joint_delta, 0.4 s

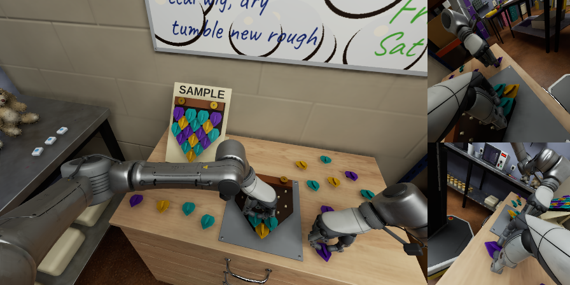R joints 77 79 -133 115 -14 22 65, 380 -276 19, -17 7 -98, 10 99 5, 4, tips 17 36 122, 18 66 124, 7 47 79, -11 44 71. L joints 53 26 -70 112 67 -63 -7, 453 -94 30, -7 7 -100, 12 99 6, 0, tips 18 -38 121, 20 -57 121, 7 -48 67, -11 -47 60. Torso joints 734. Base. Camera 133 7 637, 72 7 -69, 9 -100 0

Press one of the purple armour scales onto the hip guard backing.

R502500499501499500501496t501504500i501495500m500500500r500500500 L502501500497503499497500t500501500i500499500m500500500r500500500 B500500500
